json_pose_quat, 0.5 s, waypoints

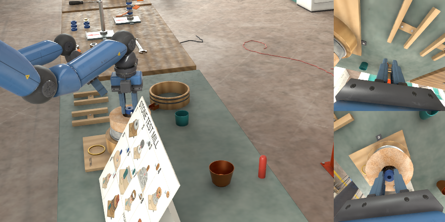R 635 -112 153, 0 -1 -100, 74 -67 1, 27. L 679 116 127, 46 -16 -88, 32 95 0, 14. Base. Camera -81 -1133 805, 57 67 -47, 75 -67 -4
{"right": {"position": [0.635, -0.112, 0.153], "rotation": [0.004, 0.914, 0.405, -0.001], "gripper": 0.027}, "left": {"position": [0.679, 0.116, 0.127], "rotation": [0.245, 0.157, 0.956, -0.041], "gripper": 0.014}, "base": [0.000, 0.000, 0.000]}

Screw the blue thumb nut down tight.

{"right": {"rotation": [0.004, 0.975, 0.224, -0.002], "gripper": 0.042}}
